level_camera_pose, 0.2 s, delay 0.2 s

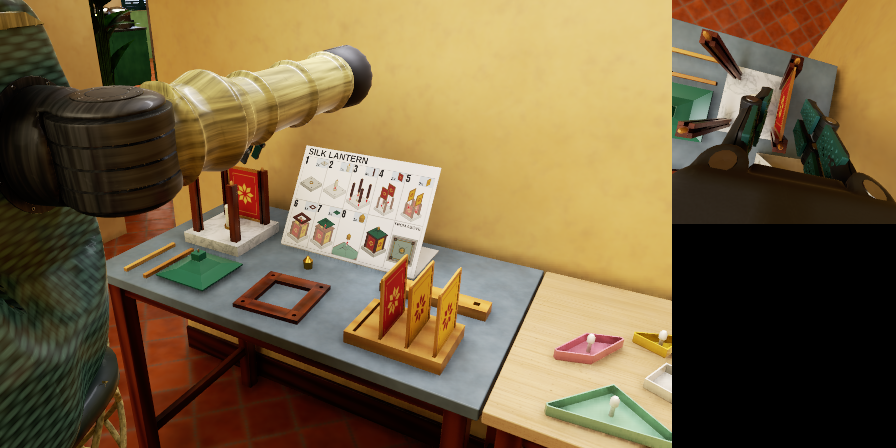R -258 462 1549, -39 88 26, 54 -1 84, 40. Base. Camera 718, 0 41 91, 100 0 0
R436616637461588526554499584040 B500500500

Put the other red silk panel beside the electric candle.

R449615618466588534571500571040
